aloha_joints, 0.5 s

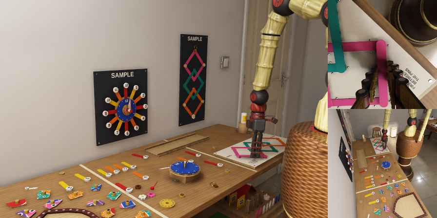R joints 7 13 50 109 0 8 -58, 398 -47 35, 1 0 -100, -77 63 -1, 18. Torso joints 263. Base. Camera -344 1097 527, 77 -60 -21, -62 -79 1
[0.128, 0.221, 0.877, 1.903, -0.005, 0.131, -1.007, 0.14, 0.263, 0.000, 0.000, 0.000]

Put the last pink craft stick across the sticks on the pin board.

[0.126, 0.229, 0.881, 1.896, -0.013, 0.127, -0.997, 0.25, 0.263, 0.000, 0.000, 0.000]
